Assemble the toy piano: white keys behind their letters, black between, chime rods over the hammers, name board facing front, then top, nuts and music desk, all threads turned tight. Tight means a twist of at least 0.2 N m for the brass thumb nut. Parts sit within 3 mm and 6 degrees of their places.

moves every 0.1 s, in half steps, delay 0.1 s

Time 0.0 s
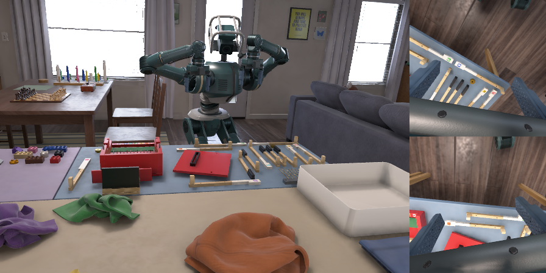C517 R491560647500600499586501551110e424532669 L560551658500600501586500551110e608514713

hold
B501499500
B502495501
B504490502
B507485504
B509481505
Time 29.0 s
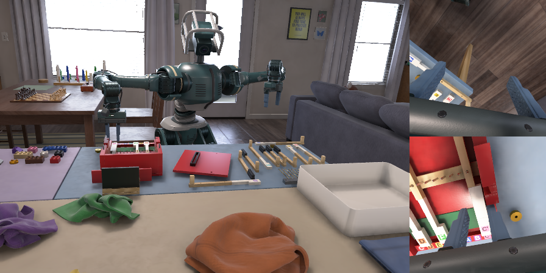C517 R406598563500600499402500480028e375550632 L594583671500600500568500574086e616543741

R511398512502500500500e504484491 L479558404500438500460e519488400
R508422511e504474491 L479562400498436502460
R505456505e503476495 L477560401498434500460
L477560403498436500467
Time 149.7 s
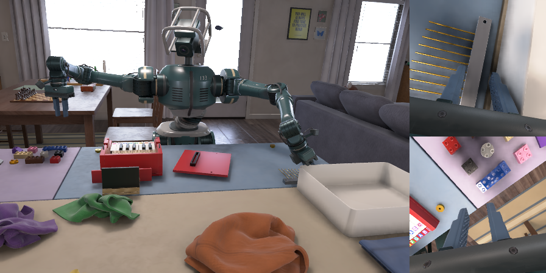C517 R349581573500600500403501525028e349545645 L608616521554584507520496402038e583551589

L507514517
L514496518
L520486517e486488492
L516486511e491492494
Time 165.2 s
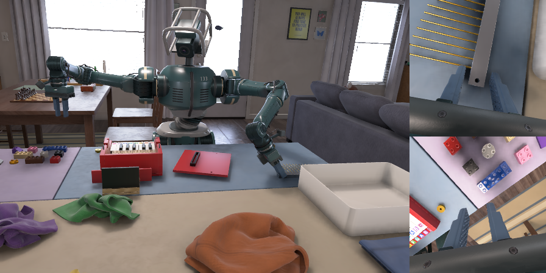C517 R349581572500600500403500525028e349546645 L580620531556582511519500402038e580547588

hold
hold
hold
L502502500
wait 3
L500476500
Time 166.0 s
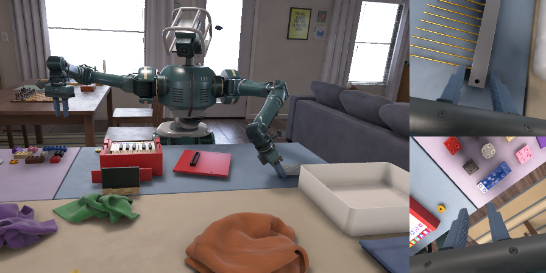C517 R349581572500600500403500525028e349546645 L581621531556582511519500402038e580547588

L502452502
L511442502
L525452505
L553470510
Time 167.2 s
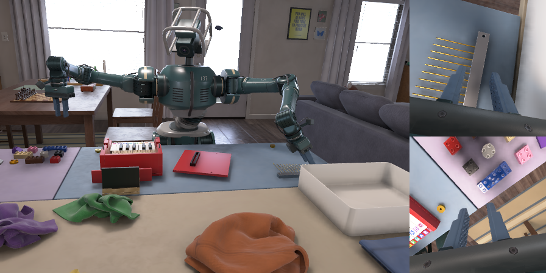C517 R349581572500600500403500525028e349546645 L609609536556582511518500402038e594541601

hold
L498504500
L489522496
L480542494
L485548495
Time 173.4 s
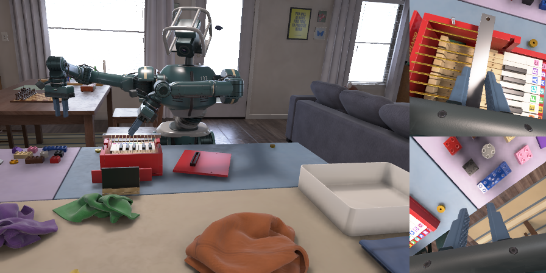C517 R349581572500600500403500525028e349545645 L428592544444582489480500598024e530545575

hold
hold
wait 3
L500500502
L500504502
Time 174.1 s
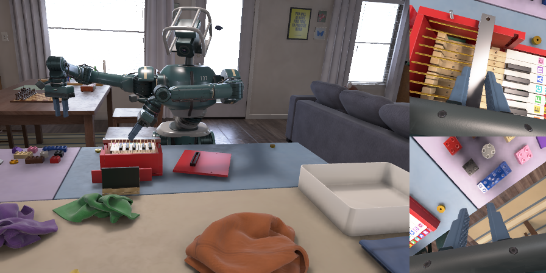C517 R349581572500600500403500525028e349545645 L428594544444582489480500598024e530546575

L500506500
L500504500498500498500
L498504500
L498502500
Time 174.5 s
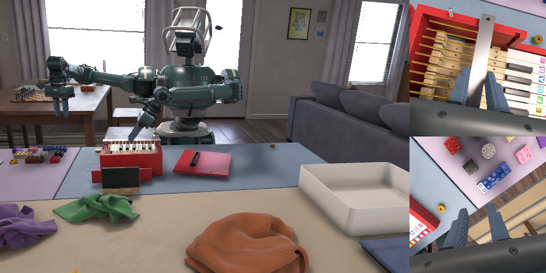C517 R349581572500600500403500525028e349545645 L428596544445582488480501598024e530546575

L502502500
L504500499
L504500501
hold
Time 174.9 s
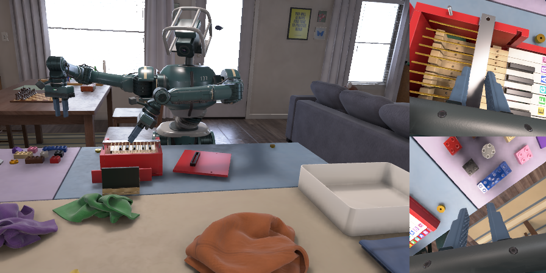C517 R349581572500600500403500525028e349545645 L428597544445582488480501598024e530547575

L501500504
L498500502
L498502500
L500506498
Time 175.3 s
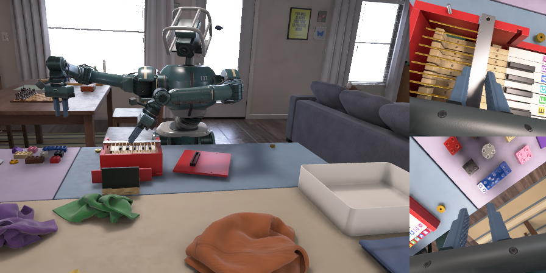C517 R349581572500600500403500525028e349545645 L428597545445582488480501598024e530547575

L502508500
L502508500
L502506500
L500508500
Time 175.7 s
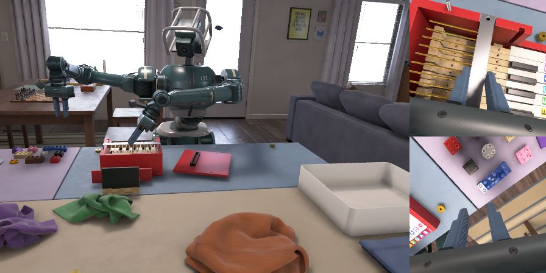C517 R349581572500600500403500525028e349545645 L428600544445582488480501598024e530548575

L500508500
L500508500
hold
hold
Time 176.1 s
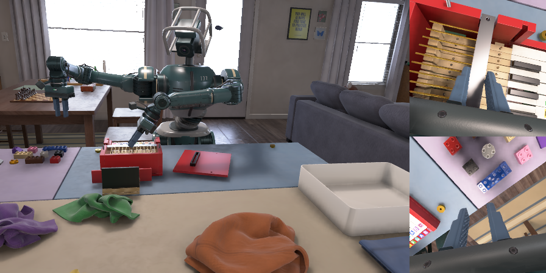C517 R349581572500600500403500525028e349545645 L428601544445582488480501598024e530549575

hold
L500498500
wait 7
L500500500500500500510
L500500500500500500506
hold
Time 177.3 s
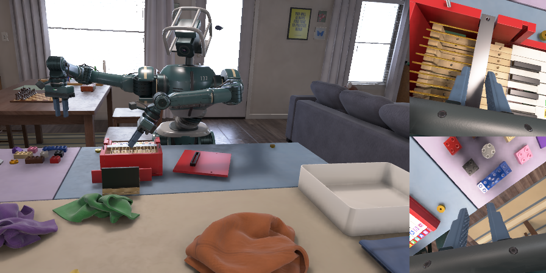C517 R349581572500600500403500525028e349545645 L428601544444582488480501598030e530549575

hold
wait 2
R518490486500488500494e499484486 L515476505502500498500
R541482472500476500500e499474472 L537454513501500496500
R570490452500458500500e496480446 L576456526500500492500
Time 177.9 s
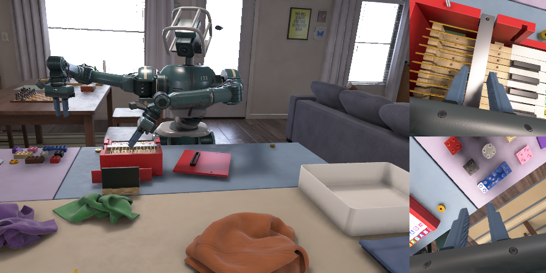C517 R352580570500600500402500520022e349543642 L430598545445583488480500598030e533546575

R590506438500446500500e493506420 L609476538504500487500
R600514430500440500500 L626488543503500485500
R602512427500438500500 L631490544503500485500
R600512430500438500500 L631490546505500485500
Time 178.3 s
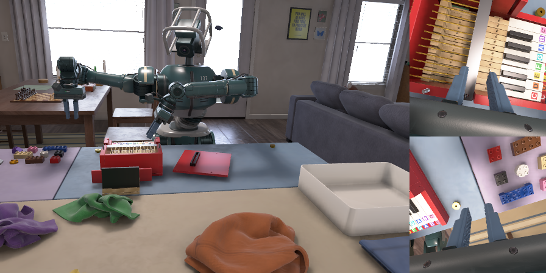C517 R370581557500600501402500481022e348546623 L452593552453587489480501598030e554539578

R600514430500440498500 L629490546505500483500
R600514428500440498500 L631490546505500483500
R602512427500440500500e543536384 L631488544505500483500e600478556
R602512427498438500500 L633490544505500485500e596482565
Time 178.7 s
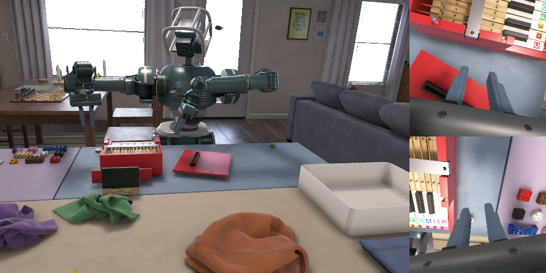C517 R391583542500600501419501441022e354555598 L479590562463592491480501598030e576534587

R600512430498438498500e561518396 L631490546505500485500
R601514432500440498500e562496409 L629490546505500483500
R602512429500440498500e565478416 L631488546505500483500
R602512427498440500500e572474421 L633488546505502483500
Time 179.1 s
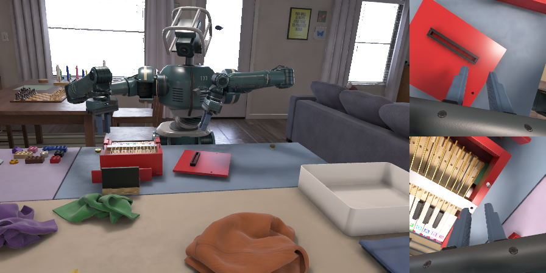C517 R413586528500600501452501412022e367555578 L506588571473596493479501598030e594533603

R602514427498438500500e581482423 L633488546505500483500
R602514427500438498500 L633488544505500483500
R597520430500442498500 L633490546505500485500
R582536441498450498500 L633488546505500485500
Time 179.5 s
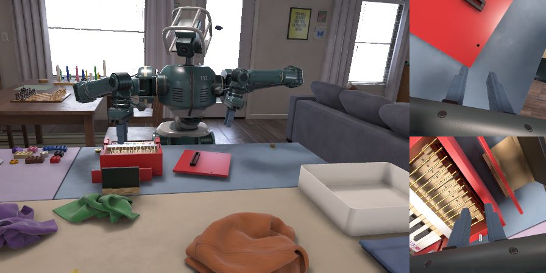C517 R437589511500600501500501400022e386553563 L537585581485599496480501598030e608536625

R563556455498462498500 L631488546505500483500
R535564473500478498500 L629486544505500483500
R514560487500490500500 L624488543505500485500
R502538498 L607490536504500487500
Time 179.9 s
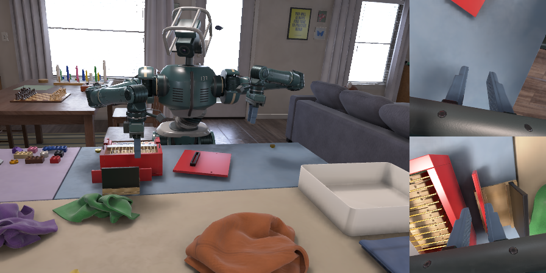C517 R445600504500600501519501402022e395557559 L560582589494600498480500598030e614544647

R500514500 L581492527502500489500
L543496514503500493500
R500500500 L517498505
hold
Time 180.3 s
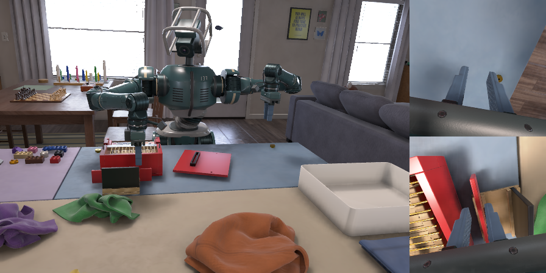C517 R446603504500600500520501402022e394558559 L574581593499600500480500598030e615547654

hold
R498520498
R495538497
R493544497
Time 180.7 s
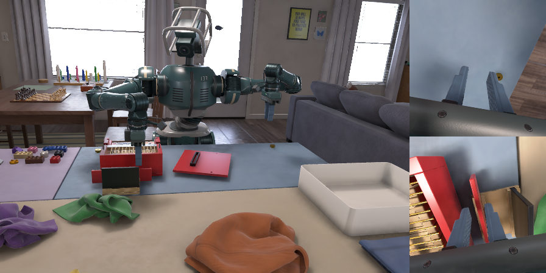C517 R445607504500600500520500402022e394560559 L574581593500600500480500598030e615547654

R496538499
R500534500498500500500
R500532500
R500520500
